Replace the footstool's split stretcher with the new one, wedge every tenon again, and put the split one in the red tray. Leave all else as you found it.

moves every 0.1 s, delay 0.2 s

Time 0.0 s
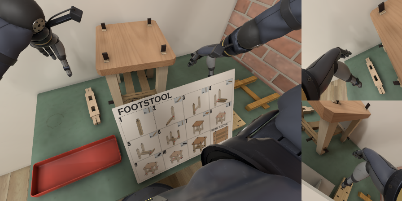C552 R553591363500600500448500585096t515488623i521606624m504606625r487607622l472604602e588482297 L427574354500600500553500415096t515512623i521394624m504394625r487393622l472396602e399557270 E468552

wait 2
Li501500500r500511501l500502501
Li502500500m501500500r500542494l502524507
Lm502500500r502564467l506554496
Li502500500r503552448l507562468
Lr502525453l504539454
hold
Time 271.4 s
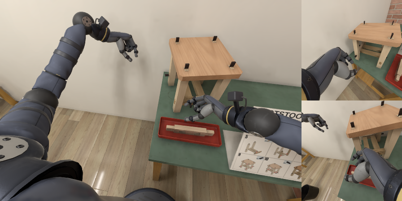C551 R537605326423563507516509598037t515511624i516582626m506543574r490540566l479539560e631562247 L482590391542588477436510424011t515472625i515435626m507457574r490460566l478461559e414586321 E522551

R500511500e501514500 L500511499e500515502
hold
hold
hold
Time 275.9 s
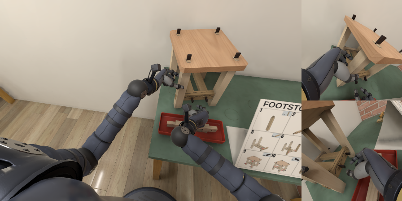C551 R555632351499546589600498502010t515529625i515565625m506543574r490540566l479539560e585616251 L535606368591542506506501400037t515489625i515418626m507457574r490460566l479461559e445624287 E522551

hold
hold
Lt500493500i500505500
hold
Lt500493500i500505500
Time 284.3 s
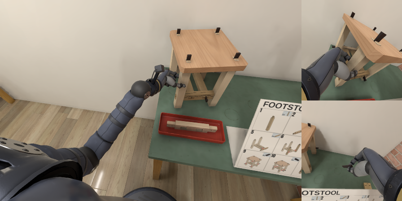C551 R646565329480593532544479587000t515539625i516554626m506545562r490543556l478542551e637561221 L537607368590542506506500400018t515476624i515431625m507455563r490458556l478458551e446624288 E522551

R546506472499495499500
R545508470499495498500
R544511469498496497500
R542514469498496497500
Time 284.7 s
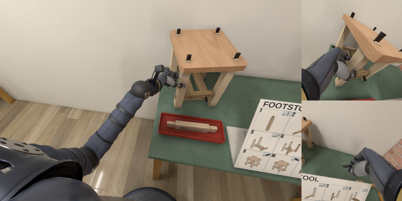C551 R666567317479593530537479591000t515539625i516555626m506545562r490543556l478542551e638559215 L537607368590542506506500400018t515476624i515431625m507455563r490458556l478458551e446624288 E522551

R540516469498497496500
R539519469497497495500
R538523469496497494500
R535527471495497493500
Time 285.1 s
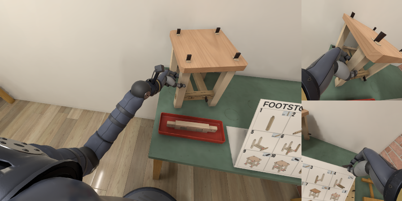C551 R684573303482595526531480593000t515539625i516555626m506545562r490543556l478542551e638559212 L537607368590542506506500400018t515476624i515431625m507455563r490458556l478458551e446624288 E522551

R532532472494498492500e500500500
R529535474494499490500e501502498
R527538476494499488500e499505495
R523543479493499487500e498508493
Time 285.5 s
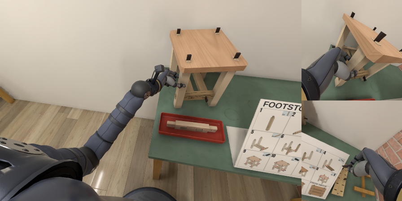C551 R699585291491598519526484595000t515539625i516555626m506545562r490543556l478542551e638559213 L537607368590542506506500400018t515476624i515431625m507455563r490458556l478458551e446624288 E522551

R519547483493500486500e498509489
R515549486493501484500
R511548490494501484500
R507547494494500484500
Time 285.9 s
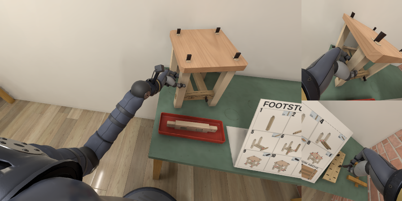C551 R709604282510599509522489597000t515539625i516555626m506545562r490543556l478542551e637562210 L537607368590542506506500400018t515476624i515431625m507455563r490458556l478458551e446624288 E522551

R504541497495500486500
R502534498496500488500
R501527499497500490500
R501524500498500493500
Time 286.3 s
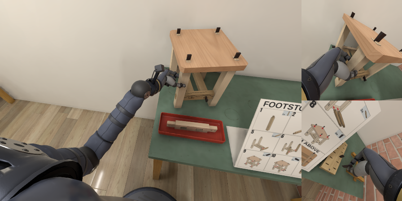C551 R713623279531595501521492598000t515539625i516555626m506545562r490543556l478542551e636567205 L537607368590542506506500400018t515476624i515431625m507455563r490458556l478458551e446624288 E522551

R502522501500500499500
R503520500501500505500
R502512500501500505500
hold
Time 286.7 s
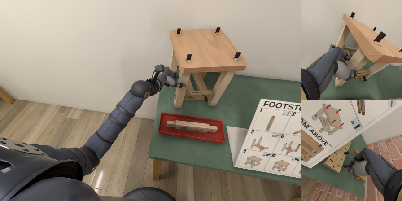C551 R714634279536593500520493598000t515539625i516555626m506545562r490543556l478542551e634573208 L537607368590542506506500400018t515476624i515431625m507455563r490458556l478458551e446624288 E522551

hold
hold
hold
hold
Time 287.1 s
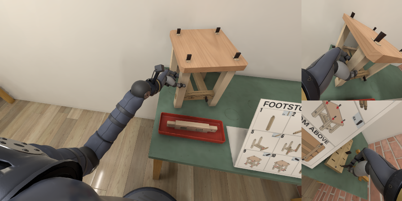C551 R714635279534594500520493598000t515539625i516555626m506545562r490543556l478542551e634574209 L537607368590542506506500400018t515476624i515431625m507455563r490458556l478458551e446624288 E522551

R500501500
R500503501501499500500
R500504502
R500504502501499500500
R500504501
R500504500
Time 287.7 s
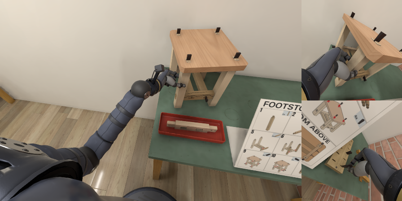C551 R715637280534594501519492598000t515539625i516555626m506545562r490543556l478542551e634575210 L537607368590542506506500400018t515476624i515431625m507455563r490458556l478458551e446624288 E522551

R499504500499500498500
R497504501499500494500
R496504500499500492500
R495504500499500491500
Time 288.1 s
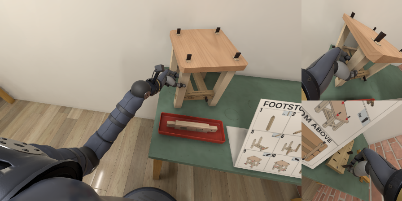C551 R714639280536593501519492598000t515539625i516555626m506545562r490543556l478542551e633576211 L537607368590542506506500400018t515476624i515431625m507455563r490458556l478458551e446624288 E522551

R496504501499500492500
R497505501
R499503500
hold
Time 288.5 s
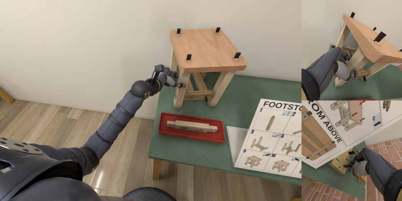C551 R713640280547588500518491598000t515539625i516555626m506545562r490543556l478542551e633575206 L537607368590542506506500400018t515476624i515431625m507455563r490458556l478458551e446624288 E522551

hold
R500500500
hold
Rt501506498i501494498
Rt499500500i500499500
Rt500498500i500502500
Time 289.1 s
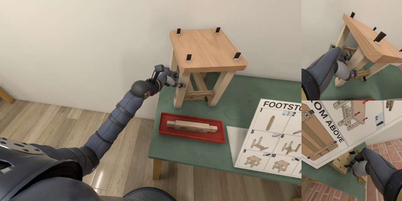C551 R713641280547588500518491598000t515539625i516555626m506545562r490543556l478542551e633575206 L537607368590542506506500400018t515476624i515431625m507455563r490458556l478458551e446624288 E522551

Rt500497500i499503500
Rt501497500i500504500
Rt500493500i499508500m500500502r500499502l500499501
Rt500493500i499508500m500497504r501497503l501498505
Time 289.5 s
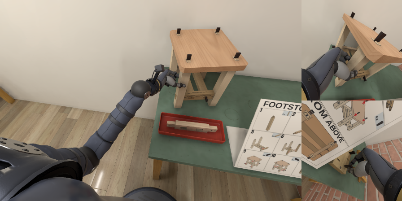C551 R713641280547588500518491598000t515536625i516556626m506545562r490543556l478542551e633575206 L537607368590542506506500400018t515476624i515431625m507455563r490458556l478458551e446624288 E522551

Ri499506499m500498508r500498506l500499503
Rm500499504r500499504l501499505
Rm500500503r500500503l501499504
Rm500500502r500500502
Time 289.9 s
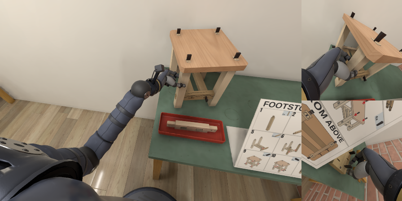C551 R713641280547588500518491598009t515530625i515564626m507543567r490540559l478540555e633575206 L537607368590542506506500400018t515476624i515431625m507455563r490458556l478458551e446624288 E522551

Ri500499500r500500502l500499502
Rm500500502r500500502l500500502
Ri500499500m500500502r500500502
Rm500500502r500500502
Rm500500502
Rm500500502
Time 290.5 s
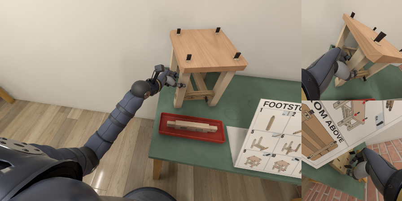C551 R713641280547588500518491598010t515529625i515565625m507543572r490540565l478539560e633575206 L537607368590542506506500400018t515476624i515431625m507455563r490458556l478458551e446624288 E522551

R500493500m500501502
R500480500
R500470501
R500467502500500501500
R499464506501500503500
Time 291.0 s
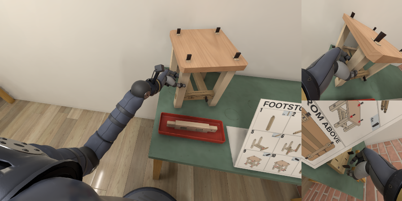C551 R713638280547588499518491598010t515529625i515565625m507543574r490540566l479539560e634573204 L537607368590542506506500400018t515476624i515431625m507455563r490458556l478458551e445624288 E522551

R498460512503501506500
R498455517505502508500
R497452520506502509500e504489512
R495452521506503509500
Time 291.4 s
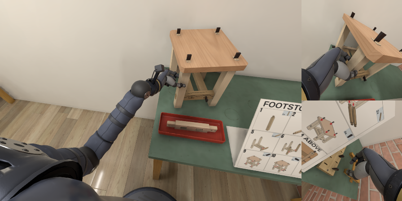C551 R713622283543590501519490598011t515529625i515565625m507544574r490540566l479539560e635567203 L537607368590542506506500400018t515476624i515431625m507455563r490458556l478458551e446624288 E522551

R493452522507503509500
R491453523508504509500
R489453524508504509500
R486455525508505509500
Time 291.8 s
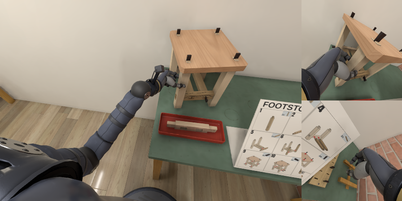C551 R710603292531595508524484596011t515529625i515565625m507544574r490540566l479539560e637564208 L537608368590542506506500400018t515476624i515431625m507455563r490458556l478458551e446624288 E522551

R483456526509505508500
R479459527510506507500
R475462527511507507500
R471467527511507506500
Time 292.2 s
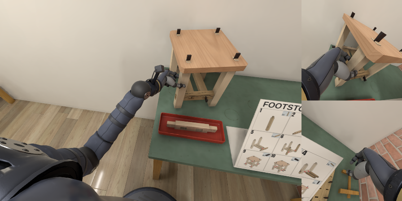C551 R704583303519596518533476591011t515529625i515565625m507544574r490540566l479539560e638561215 L537608368590542506506500400018t515476624i515431625m507455563r490458556l478458551e446624288 E522551

R467470527512508506500
R463475527512509506500
R459480526512509505500e500501497
R456484525512509504500e500501497
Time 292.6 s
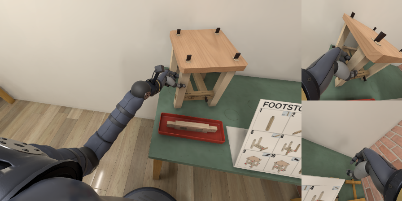C551 R692569315513594532546465582011t515529625i515565625m507544574r490540566l479539560e638560216 L537608368590542506506500400018t515476624i515431625m507455563r490458556l478458551e446624288 E522551

R454489523511509503500
R452493521511508503500
R450496520511508503500
R449498518512508502500
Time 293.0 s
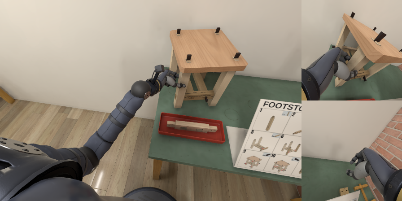C551 R674561327514588546558456568011t515529625i515565625m507544574r490540566l479539560e638561215 L537607368590542506506500400018t515476624i515431625m507455563r490458556l478458551e446624288 E522551

R448501516511507501500
R448503515511506501500
R448504514511506500500
R448505512511505500500e489524524
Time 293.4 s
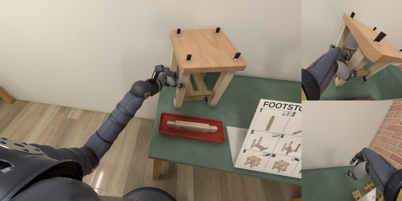C551 R652560335517580558566447553011t515529625i515565625m507544574r490540566l479539560e636568220 L537607368590542506506500400018t515476624i515431625m507455563r490458556l478458551e446624288 E522551

R447507510511505500500e486525526
R447509509511505500500e482528528
R447512509511504500500e478530529
R448514509511504500500e475531529
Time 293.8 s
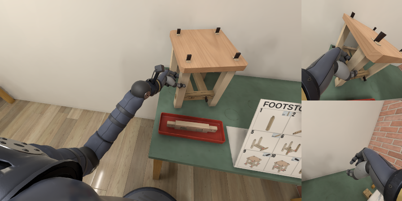C551 R630562340522569569570439538011t515529625i515565625m507544574r490540566l479539560e631578230 L537607368590542506506500400018t515476624i515431625m507455563r490458556l478458551e446624288 E522551

R449517508510504501500e471531528
R451520507510504502500e468530525
R452524507510504503500e466529521
R454528506509504505500e464529518
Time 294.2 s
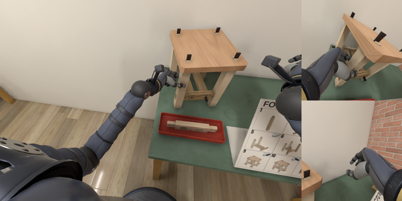C551 R608567344526557577572435523011t515529625i515565625m507544574r490540566l479539560e621591242 L537607368590542506506500400018t515476624i515431625m507455563r490458556l478458551e446624288 E522551

R457532506509504506500e463528514
R461536506508504508500e463526509
R465541505507504511500e464524504
R471544504506503513500e467522499
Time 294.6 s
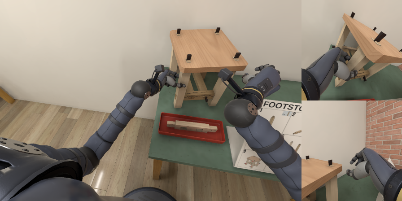C551 R588578347528548583578438510011t515529625i515565625m507544574r490540566l479539560e606604250 L537607368590542506506500400018t515476624i515431625m507455563r490458556l478458551e446624288 E522551

R476547504505503514500e471520495
R482549504504502516500e476517491 Lt502471491i505530489r500499500
R488550503504501518500e481515487
R494550502504499518500e487513484
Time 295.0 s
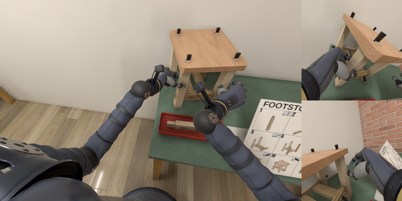C551 R575597349524545586588452500011t515529625i515565625m507544574r490540566l479539560e591613250 L538607368590542506506500400018t515476624i515431625m507455563r490458556l478458551e446624288 E522551

R498547502503498518500e492510484
R501542501503498516500e496507485
R502536501502498514500e499505487
R504529501502498512500e501504489 Lt502470490
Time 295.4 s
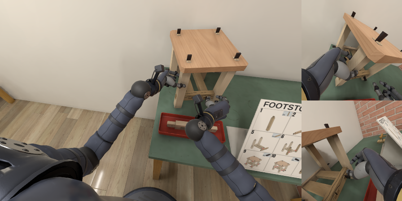C551 R572618351512544589597477498011t515529625i515565625m507544574r490540566l479539560e585619244 L537608368590542506507499400018t516476625i522432626m507455563r490457556l478458551e446624287 E522551

R504524500502498510500e502502491
R503516499501498506500
R502507499500499503500
Lt504470490i498530488
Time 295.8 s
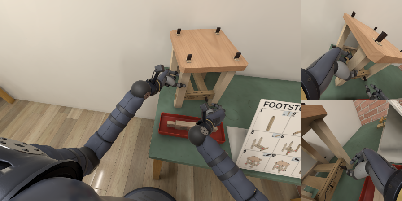C551 R572631352502542591600495501011t515529625i515565625m507544574r490540566l479539560e585621239 L537608368590542506507499400018t516476625i522432626m507455563r490457556l478458551e446624287 E522551

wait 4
Lt505470490
R500499499
hold
R500499499
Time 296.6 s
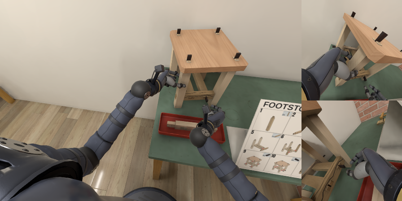C551 R573633351500542591600498501011t515529625i515565625m507544574r490540566l479539560e586621238 L537608368590542506507500400018t517476625i522432626m507455563r490457556l478458551e446624287 E522551

Lt506470490
R500500501
R500501507503500500500
R499501512505500501500
R499501514505500501500
R499500513504500501500 Lt507470490
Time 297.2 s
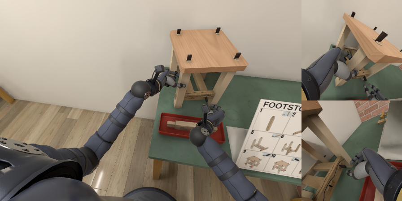C551 R573633354500540592600498501011t515529625i515565625m507544574r490540566l479539560e585621239 L537608368590542506507500400018t517476625i522432626m507455563r490457556l478458551e446624287 E522551

R500499511
R500499509
R500499505
Lt508469489
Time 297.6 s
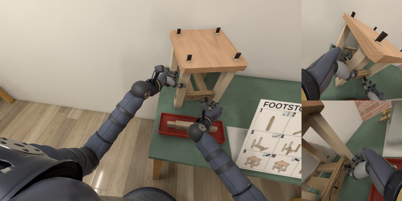C551 R572633359499536593600499501011t515529625i515565625m507544574r490540566l479539560e583620243 L537608368590542506506500400018t518476625i522432626m507455563r490457556l478458551e446624287 E522551

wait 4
R500500499
Lt509470489
R500500499
R500500499
hold
Rt500506499i500497500
Ri500496500
